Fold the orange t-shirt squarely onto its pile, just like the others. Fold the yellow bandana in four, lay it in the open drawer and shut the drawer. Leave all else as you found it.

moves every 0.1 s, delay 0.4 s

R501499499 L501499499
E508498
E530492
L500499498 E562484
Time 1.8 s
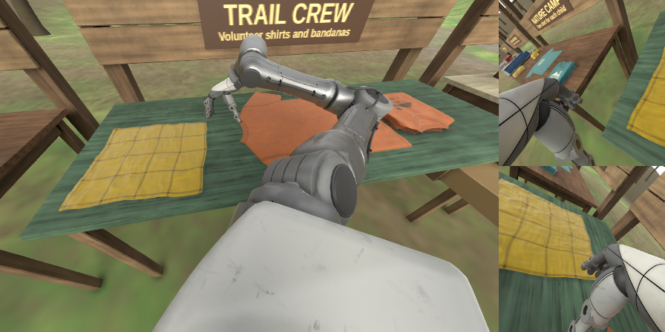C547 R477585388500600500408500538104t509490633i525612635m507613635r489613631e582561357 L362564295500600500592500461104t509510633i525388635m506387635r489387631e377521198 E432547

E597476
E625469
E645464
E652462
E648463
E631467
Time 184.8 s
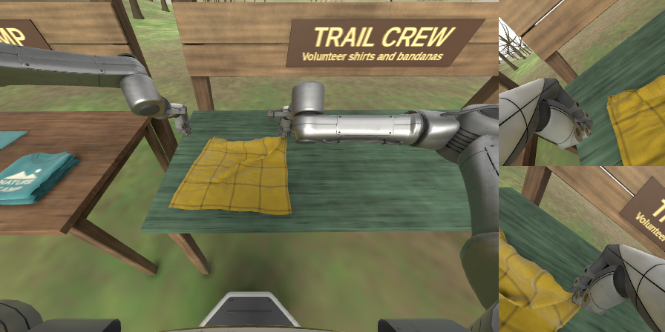C546 R533595381500599510505490599000t517543634i526554636m507552635r489551632e615550314 L440595386501599510496510401000t518454633i526444636m506446635r489445631e377514302 E500546

Rt505539479 B461502501
Rt505539479 B476501500
Rt505539479
R501505506t505539479
Rt505539479
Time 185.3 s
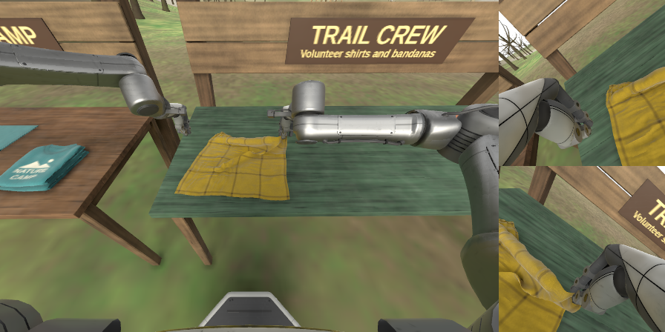C546 R533595381500599511505489599000t517543634i526554636m507552635r489551632e615550317 L440594386501599511496511401000t518454633i526444636m506446635r489445631e377514304 E500546

Rt505539479
Rt505539479
Rt505539479
Rt505539479
Rt505539479
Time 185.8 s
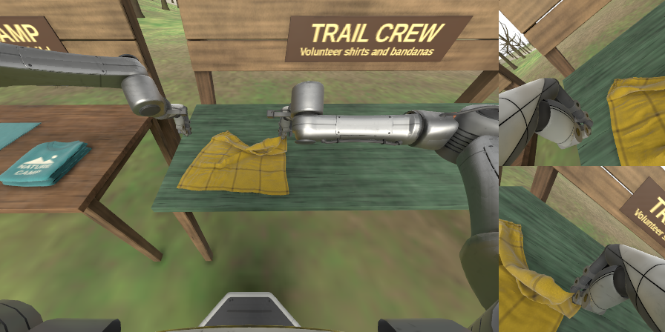C546 R533596381500599510505490599000t517543634i526554636m507552635r489551632e615550313 L440596386501599510496510401000t518454633i526444636m506446635r489445631e377514301 E500546

Rt505539479
Rt505539479
Rt505539479
R500499497t505539479 L500499497
R500500495501500500500t505539479 L500500495501500500500
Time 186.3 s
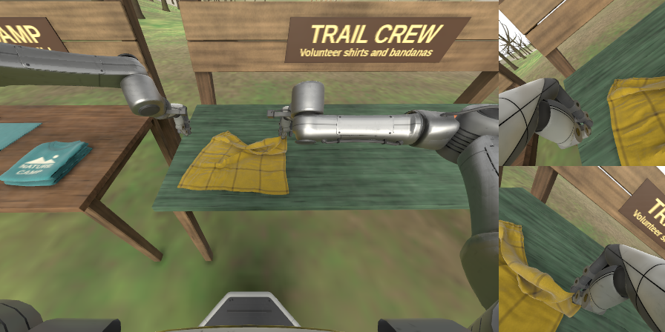C546 R533596381500599510505490599000t517543634i526554636m507552635r489551632e615550314 L440595386501599510496510401000t518454633i526444636m506446635r489445631e377515302 E500546

R501500491502500500500t505539479 L500500491502500500500
R501500486503500500500t505539479 L500500486503500500500
R500501482503500500500t505539479 L500501483503500500500
R500502480503500499500t505539479 L500503480503500500500
R500504480504500499500t505539479 L500505479503500500500
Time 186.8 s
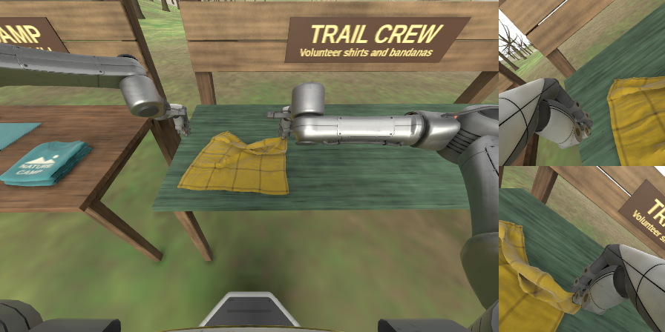C546 R533596380500599511505489599000t517543634i526554636m507552635r489551632e615550313 L440595385501599511496511401000t518454633i526444636m506446635r489445631e376514301 E500546

R500506480503500500500t505539479 L499506480503500500500
R500507480502500500500t505539479 L499507480
R499509481t505539479 L499509480501500501500
R499511482501500500500t505539479e500508499 L500511481501500501500
R499512482501500500500t505539479e502508498 L500512482502500500500
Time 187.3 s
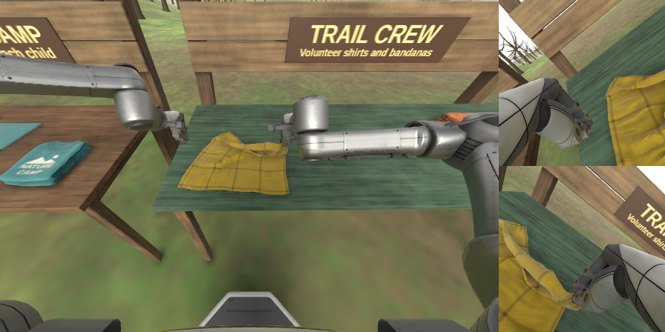C546 R533598370501598518504482598000t517543634i526554636m507552635r489551632e618554311 L439597375501598518496518402000t518454633i526444636m506446635r489445631e372515296 E500546

R500512483502500500500t505539479e501510498 L499512483
R499514483t505539479 L499513483501500500500
R499515485501500500500t505539479 L500514485501500500500
R500516486501500500500t505539479 L500516486501500500500
R500516487t505539479 L500516487502500500500
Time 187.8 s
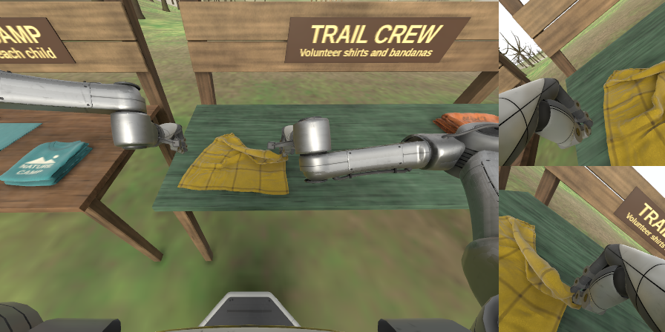C546 R533603361501598521505479598000t517543634i526554636m507552635r489551632e619558310 L439603366501598520496520402000t518454633i526444636m506446635r489445631e368518294 E500546

R500517488502500500500t505539479 L500517488e499509504
R500518490t505539479 L500518489502500500500e501510506
R500519492502500499500t505539479 L500519492
R500518494t505539479 L500518494501500500500
R500517495501500500500t505539479e499510498 L500516496501500501500
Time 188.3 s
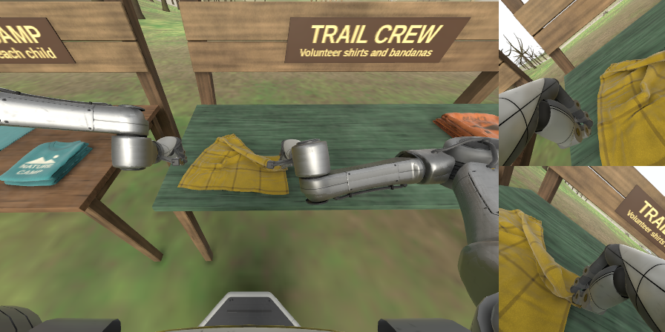C546 R532612355501597523505477597000t517543634i526554636m507552635r489551632e619566309 L438612360502597523496523403000t518454633i526444636m506446635r489445631e367523294 E500546

R500514497t505539479 L500514496502500501500
R500510498501500500500t505539479 L501510497
R501506498501500500500t505539479 L500506498
R501502499t505539479
Rt505539479
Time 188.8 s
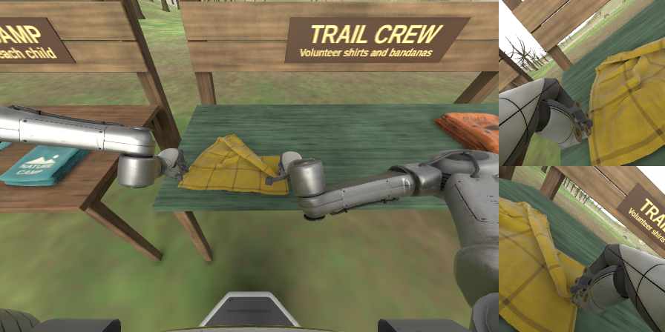C546 R532620352501597525504475597000t517543634i526554636m507552635r489551632e619572308 L438620357501597525495525403000t518454633i526444636m506446635r489445631e367528297 E500546

R500499499t505539479
Rt505539479
Rt505539479 L501497500t500500499i500498500m500499500r500498500
Rt505539479 L501491502499500500500t498511501i502490501m500491501r500490501
Rt505539479 L501484504498499500500t496523501i501476501m501479502r500478501
Rt505539479 L502476508497499500500t496526500i502473500m500477500r500475500
Rt505539479 L504471511496498500500t497518500i500481499r500483499
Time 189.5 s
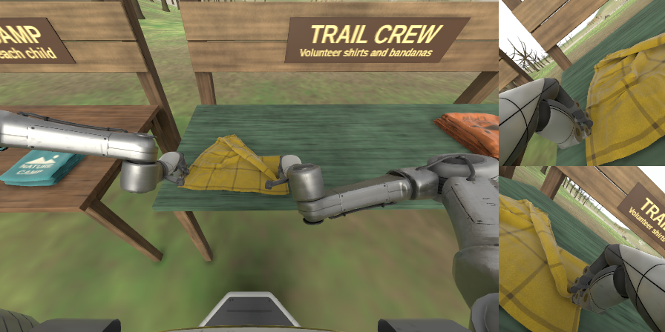C546 R532623352501597526504474596000t517543634i526554636m507552635r489551632e619574307 L438623357501597526495526404000t518454633i526444636m506446635r489445631e367530298 E500546

Rt505539479 L506470514496498500500i498491498m500489499r500492499
Rt505539479 L507475517496498500500
Rt505539479 L508486519496498500500e514489512
Rt505539479 L510494521497498500500t500499500e517494517
Rt505539479 L513498522497498500500i500501499
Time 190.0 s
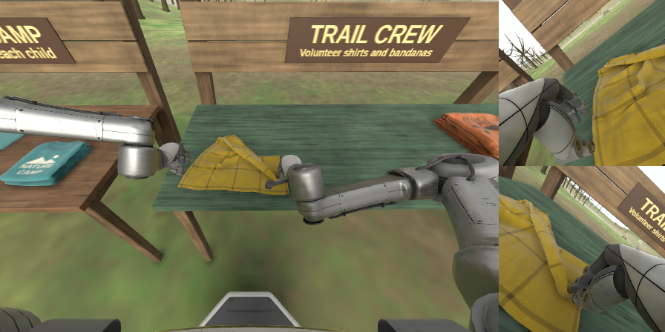C546 R532623352501597526504474596000t517543634i526554636m507552635r489551632e619574307 L439614360501598522497522402043t514480633i527419637m506423635r489419632e368524297 E500546

Rt505539479 L516499524497498500500
Rt505539479 L519499526498497499500
Rt505539479 L521499527498497499500
Rt505539479 L523499528498497500500
Rt505539479 L524499528498498500500
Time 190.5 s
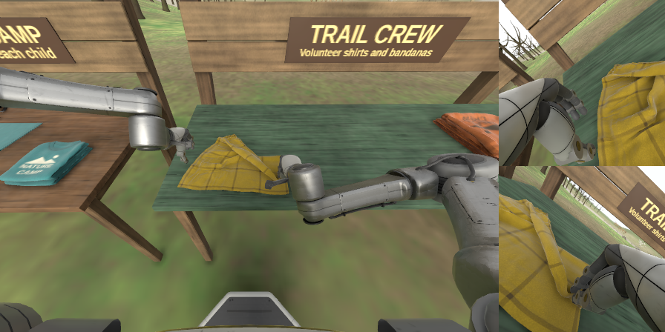C546 R532623352501597526504474596000t517543634i526554636m507552635r489551632e619574307 L443608370500599515501515401049t513482634i525417635m506417635r489416631e375519302 E500546

Rt505539479 L525498529499498500500
Rt505539479 L525498529499497500500
Rt505539479 L525499529498497500500
Rt505539479 L525499529498497499500
Rt505539479 L523499528498498499500
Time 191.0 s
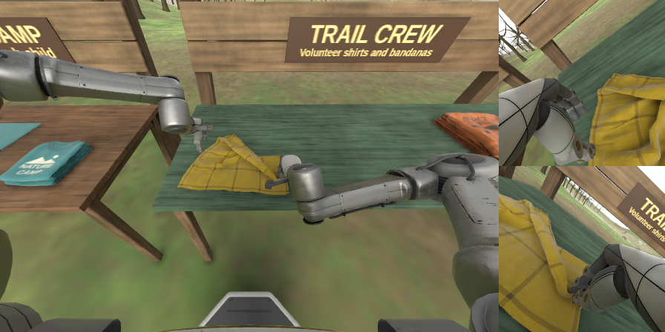C546 R532623352501597526504474596000t517543634i526554636m507552635r489551632e618574307 L455608385500600510506510401049t513482634i525417635m506417635r489416631e388521314 E500546

Rt505539479 L522499527499498500500
Rt505539479 L521500526499498500500
Rt505539479 L520503525499497499500
Rt505539479 L519508524499498499500
Rt505539479 L517513522499498500500
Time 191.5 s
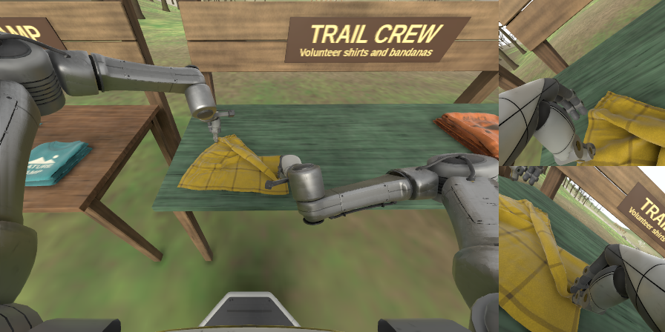C546 R532623352501597526504474596000t517543634i526554636m507552635r489551632e618574307 L468607400500600505511505401049t513482634i525417635m506417635r489416631e404525324 E500546

Rt505539479 L515516519499498500500
Rt505539479 L511515516
Rt505539479 L508511511500499499500
Rt505539479 L504507506
Rt505539479
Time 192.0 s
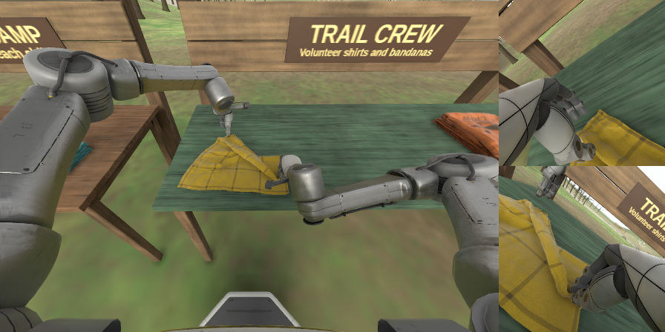C546 R532623352501597526504474596000t517543634i526554636m507552635r489551632e618574307 L479612414499600501515501401049t513482634i525417635m506417635r489416631e423535332 E500546

Rt505539479
Rt505539479 L499499499
Rt505539479
Rt505539479
Rt505539479 L500501498
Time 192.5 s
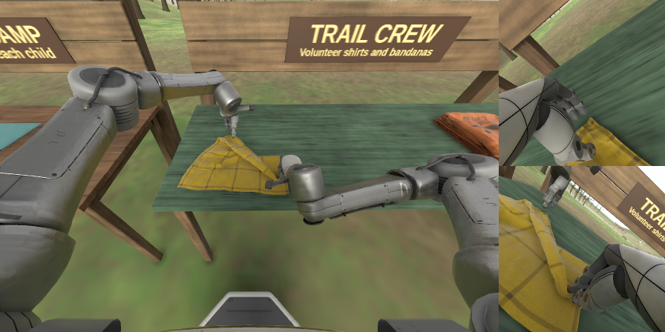C546 R532623351501597526504474596000t517543634i526554636m507552635r489551632e618574307 L483616418500600500516500401049t513482634i525417635m506417635r489416631e428539333 E500546

Rt505539479 L500503498
Rt505539479 L500505498
Rt505539479 L500506498
Rt505539479 L500508497
Rt505539479 L500509497
Rt505539479 L499510498
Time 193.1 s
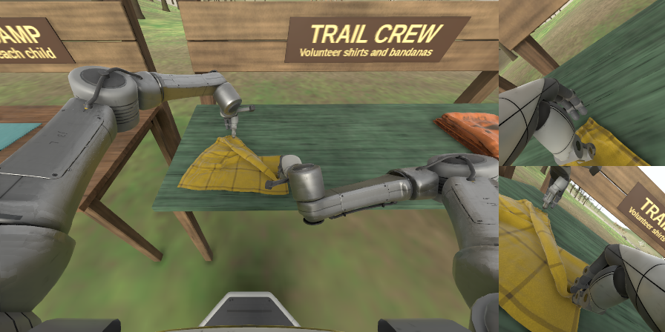C546 R532623352501597526504474596000t517543634i526554636m507552635r489551632e618574307 L483617419500600500516500401049t513482634i525417635m506417635r489416631e428540333 E500546

Rt505539479 L499509498
Rt505539479 L500509498
Rt505539479 L500508499
Rt505539479 L500508499
Rt505539479 L499506499
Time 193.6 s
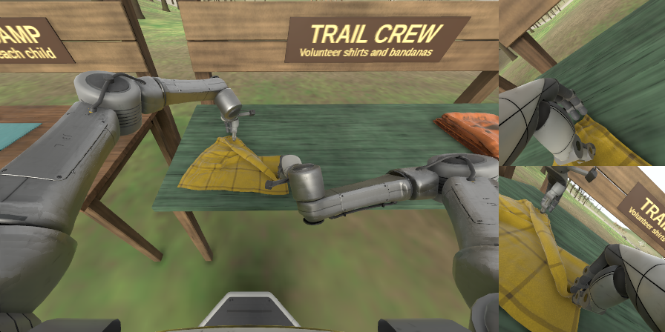C546 R532623352501597526504474596000t517543634i526554636m507552635r489551632e618574307 L483622418500600500516500401049t513482634i525417635m506417635r489416631e428543333 E500546

Rt505539479 L499504498
Rt505539479 L499502499
Rt505539479
Rt505539479 Li500500501
Rt505539479
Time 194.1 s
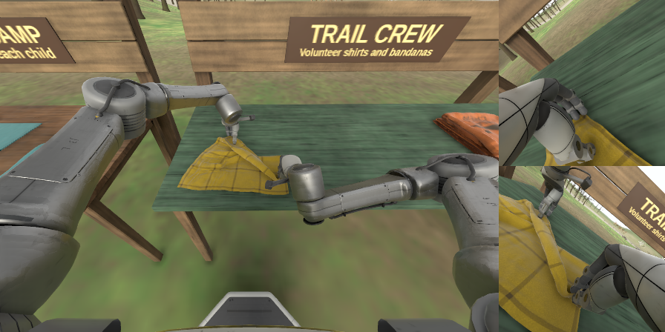C546 R532623352501597526504474597000t517543634i526554636m507552635r489551632e618574307 L483627418500600500516500401049t513482634i525417635m506417635r489416631e429545334 E500546

Rt505539479 Li500499501
Rt505539479 Lt500499500i500501500m500501500r500502500
Rt505539479 L500501497t501495500i500505500m500504500r500505500
Rt505539479 L500501496
Rt505539479 L500501495i500505500m500504500r500505500
Rt505539479 L499501495t501497501i500505500m500504501r500505500
Rt505539479 L499501495t500497501i500505500m500504501r500505500
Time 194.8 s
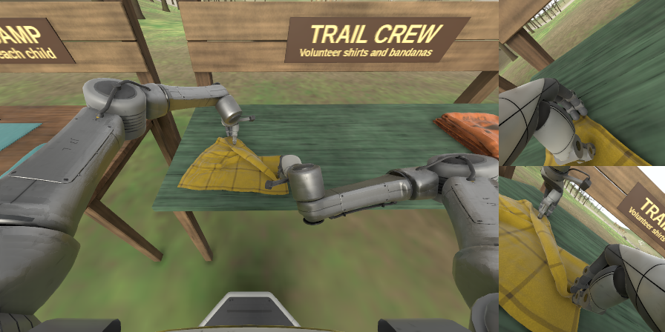C546 R532623352501597526504474596000t517543634i526554636m507552635r489551632e618574307 L483627418500600501516501401048t513482634i525418635m506418635r489417631e429545334 E500546

Rt505539479 L499501495t501496500i500505500m500505500r500505500
Rt505539479 L500502495t501495500i500506500m500505500r500505500
Rt505539479 L500501495t501495500i500506500m500505500r500505500
Rt505539479 L500501495i500506500m500505500r500505500
Rt505539479 L500501495t501495500i500506500m500505500r500505500
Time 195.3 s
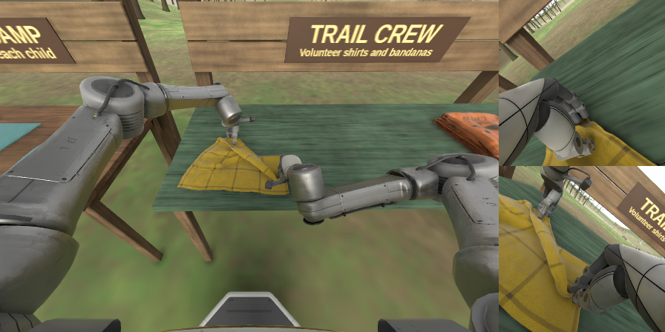C546 R532623352501597526504474596000t517543634i526554636m507552635r489551632e618574307 L483627417500600501516500401033t514474634i525426636m506425635r489426631e428544334 E500546

Rt505539479 L500501495t501495500i500506500m500505500r500505500
Rt505539479 L500501495t501495500i500506500m500505500r500505500
Rt505539479 L500501495t501495500i500506500m500505500r500505500
Rt505539479 L500501495t501495500i500506500m500505500r500505500
Rt505539479 L500501495t501495500i500506500m500505500r500505500
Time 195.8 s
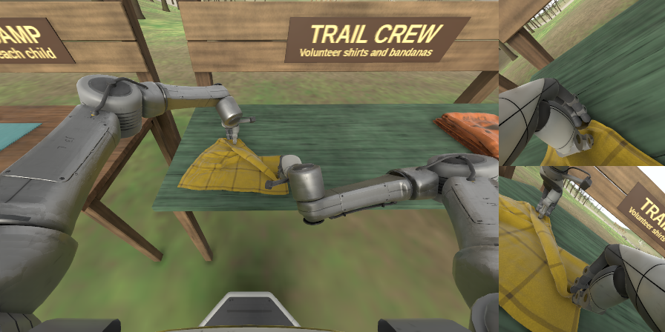C546 R532623352501597526504474596000t517543634i526554636m507552635r489551632e618574307 L483627415500600501516500401019t515468634i525434636m506432635r489434631e428544334 E500546

Rt505539479 L500501495t501495500i500506500m500505500r500505500
Rt505539479 Lt501495500i500507499m500506500r500505500
Rt505539479 Lt501494499m500506499r500505500
Rt505539479 Lt501495499m500506499r500505500
Rt505539479 Lt501496499i498502499m500502499
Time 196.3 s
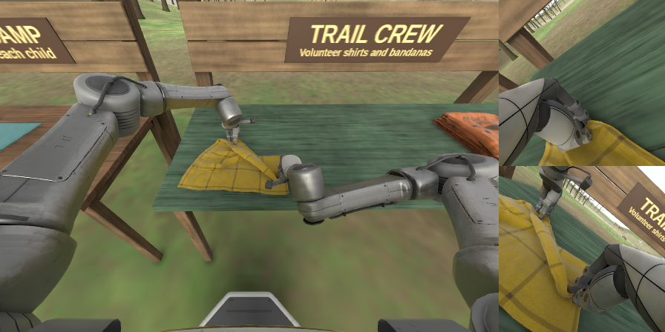C546 R532623352501597526504474596000t517543634i526554636m507552635r489551632e618574307 L484627414501600501516500401004t517461635i525443636m506440636r489442631e427543333 E500546

Rt505539479 Lt502482494i496510497m500506497
Rt505539479 L499502498t504468486i495517493m500510495
Rt505539479 Lt506459479i494523489m499513493
Rt505539479 Lt505459479i495524488
Rt505539479 Lt506459478
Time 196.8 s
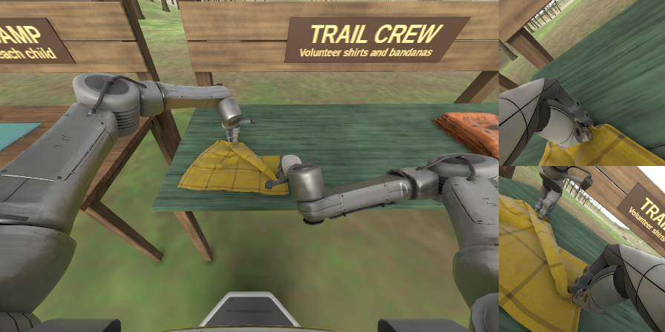C546 R532623352501597526504474596000t517543634i526554636m507552635r489551632e618574307 L484626413500600500516500401000t517460635i525445636m506443636r489448632e427543333 E500546

Rt505539479 Lt505460479
Rt505539479 Lt505461479
Rt505539479 Lt505462479
Rt505539479 L499501499t505463480
Rt505539479 L499499499t505463480
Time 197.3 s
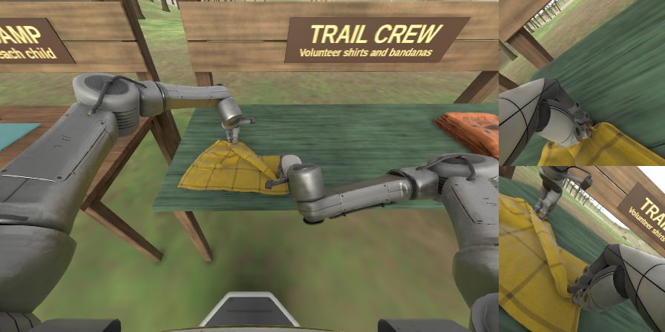C546 R532623352501597526504474596000t517543634i526554636m507552635r489551632e618574307 L484627413501600500516500401000t517457634i525445636m505445635r489449632e427543334 E500546

Rt505539479 L499497498t505463480
Rt505539479 L499494497t505463480
Rt505539479 L499490496t505463480
Rt505539479 L499487495t505463480
Rt505539479 L500487495t505463480
Rt505539479 L499488495t505463480e501492500
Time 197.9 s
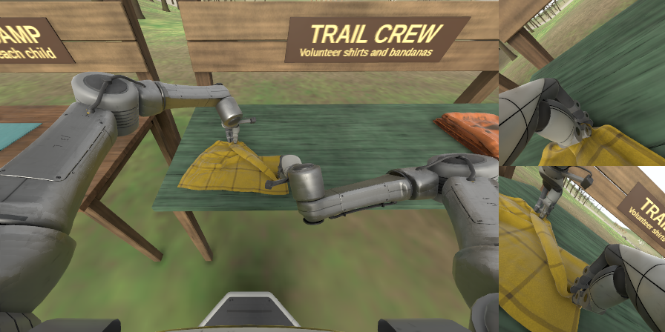C546 R532623352501597526504474597000t517543634i526554636m507552635r489551632e618574307 L484626413500600500516500401000t517456634i526445636m505446635r489449632e426542333 E500546

Rt505539479 L498488495t505463480
Rt505539479 L496487494t505463480
Rt505539479 L495488493t505463480
Rt505539479 L495489493t505463480
Rt505539479 L496491494t505463480
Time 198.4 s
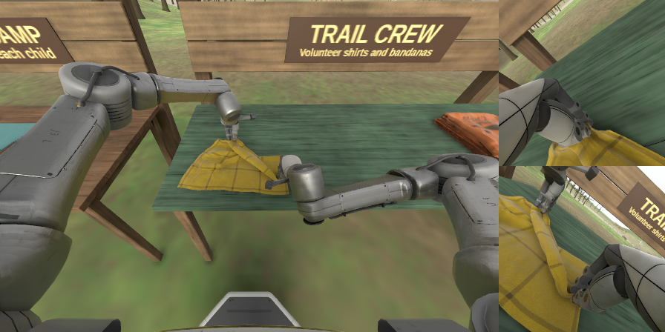C546 R532623352501597526504474596000t517543634i526554636m507552635r489551632e618574307 L483620411500600500516500401000t518456634i526444636m505446635r489449632e425537332 E500546

Rt505539479 L497494496t505463480
Rt505539479 L498496497t505463480
Rt505539479 Lt505463480
Rt505539479 Lt505463480
Rt505539479 Lt505463480
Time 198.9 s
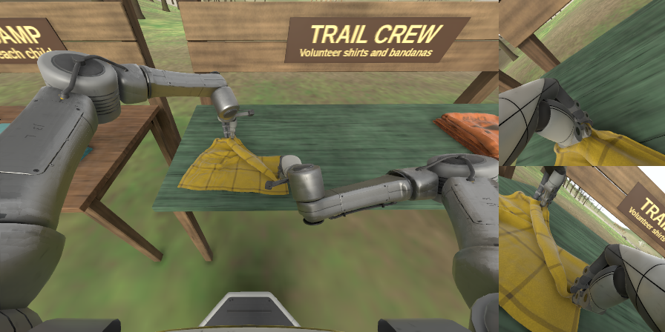C546 R532623352501597526504474597000t517543634i526554636m507552635r489551632e618575307 L481615408500600500516500401000t518455634i526444636m505446635r489449632e421533331 E500546

Rt505539479 Lt505463480
R500498500t505539479 L499498498t505463480
R500495501t505539479 L498496497500499500500t505463480
R499491503t505539479 L496493495t505463480
R499486505499500500500t505539479 L494490494500498500500t505463480
R499482507498500500500t505539479 L492487492500497500500t505463480
R499479508498500500500t505539479 L491485490500497500500t505463480
R499477509498500500500t505539479 L490483490500496500500t505463480
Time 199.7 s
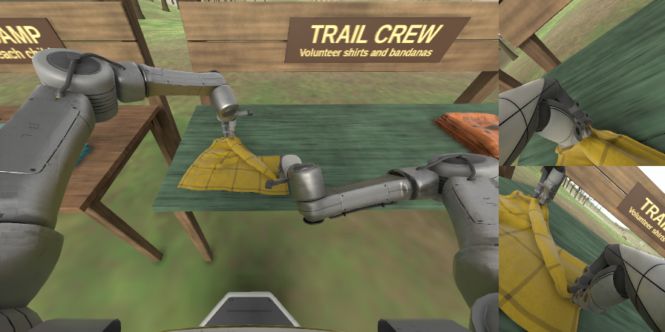C546 R532622352501597526504474597000t517543634i526554636m507552635r489551632e618573307 L481614407500600500517500401000t518455634i526444636m505446635r489449632e420531331 E500546

R500477509498500500500t505539479e499479505 L490483490500496501500t505463480
R500477509498500500500t505539479 L491483490500496500500t505463480
R500477509t505539479 L490482489499497500500t505463480
R499477508498500500500t505539479 L490482489499497500500t505463480
R499477507498500500500t505539479 L490482489500496500500t505463480
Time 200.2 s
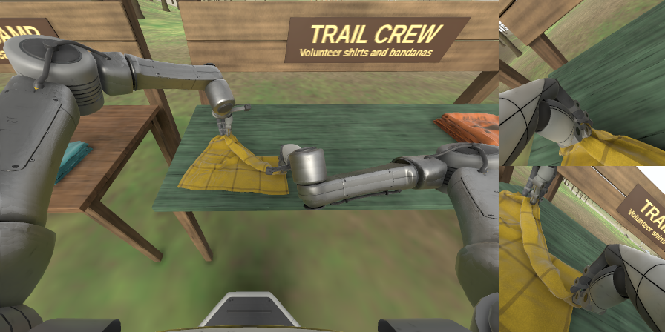C546 R532614356501597523504477597000t517543634i526554636m507552635r489551632e618567309 L477608404500600500522500402000t518455634i526444636m505446635r489449632e416527329 E500546

R500478507498500500500t505539479 L491483489500496500500t505463480
R500478506498500500500t505539479 L491483489500496500500t505463480
R500478505t505539479e498482503 L491482489500497501500t505463480
R500479503498500500500t505539479 L491482489499496501500t505463480
R500478502498500500500t505539479 L491482489499496500500t505463480
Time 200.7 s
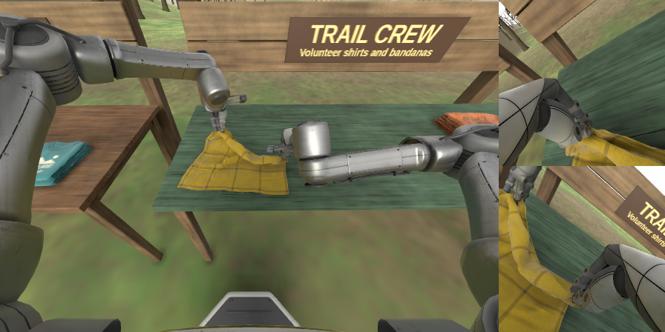C546 R532601361501598519504481598000t517543634i526554636m507552635r489551632e618556310 L472599398501600500529500404000t518455634i526444636m505446635r489449632e410519325 E500546

R500479501498500500500t505539479 L491482489500496500500t505463480
R499479501498500500500t505539479 L491482489500497500500t505463480
R499479500498500500500t505539479 L491482489500497500500t505463480
R500479499t505539479 L491482489500497500500t505463480
R500480499498500500500t505539479 L491482488499496500500t505463480
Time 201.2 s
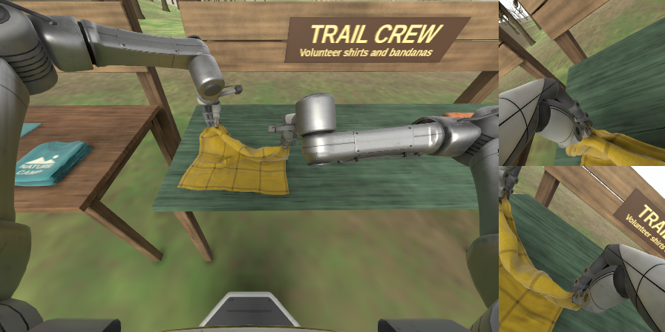C546 R532590363501599515504485599000t517543634i526554636m507552635r489551632e618547311 L467590394500600500535500406000t518455634i526444636m505446635r489449632e406513321 E500546

R500480499498500500500t505539479 L492481488499496500500t505463480
R500480500498500500500t505538479 L492481488500497500500t505463480
R500480500498500500500t505538479 L491482488500497500500t505463480
R499480499498500500500t505539479 L492482488500497501500t505463480
R500481499498500500500t505539479e496486500 L491481489500496501500t505463480
